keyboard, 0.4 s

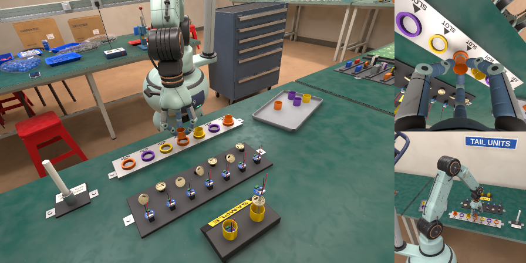R -86 375 555, 0 100 0, 80 0 60, 25, tips 0 -19 147, 18 10 147, -18 11 147. Base. Camera 439, -5 57 82, 100 9 0

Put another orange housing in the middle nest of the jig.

> f2 x15
